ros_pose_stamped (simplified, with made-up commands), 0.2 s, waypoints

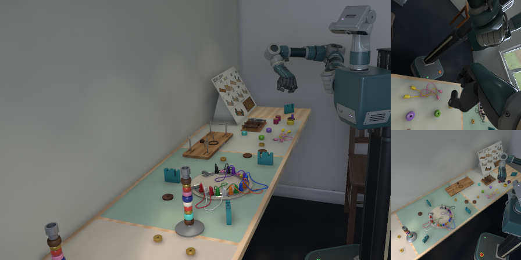R 185 -407 226, 18 9 -98, -51 86 -1, 13, tips 17 27 106, 18 67 108, 6 44 74, -10 40 66, -22 39 59. Base. Camera 937 1401 699, -15 -94 -32, -98 18 -6
pose: {position: {x: 0.1852, y: -0.4072, z: 0.2262}, orientation: {x: -0.266, y: 0.959, z: 0.021, w: 0.097}}
gripper: {position: 0.0130}
thumb: {thumb_x: 0.0169, thumb_y: 0.0271, thumb_z: 0.1059}
index: {index_x: 0.0184, index_y: 0.0665, index_z: 0.1082}
middle: {middle_x: 0.0059, middle_y: 0.0437, middle_z: 0.0737}
ring: {ring_x: -0.0097, ring_y: 0.0404, ring_z: 0.0656}
little: {little_x: -0.0216, little_y: 0.0392, little_z: 0.0594}
base: {forward: 0.0000, left: 0.0000, turn_left: 0.000}

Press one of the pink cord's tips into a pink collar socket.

pose: {position: {x: 0.1851, y: -0.3946, z: 0.1676}, orientation: {x: -0.390, y: 0.919, z: 0.013, w: 0.052}}
gripper: {position: 0.0109}
thumb: {thumb_x: 0.0169, thumb_y: 0.0288, thumb_z: 0.1059}
index: {index_x: 0.0182, index_y: 0.0649, index_z: 0.1083}
middle: {middle_x: 0.0057, middle_y: 0.0440, middle_z: 0.0738}
ring: {ring_x: -0.0098, ring_y: 0.0406, ring_z: 0.0649}
little: {little_x: -0.0214, little_y: 0.0393, little_z: 0.0597}
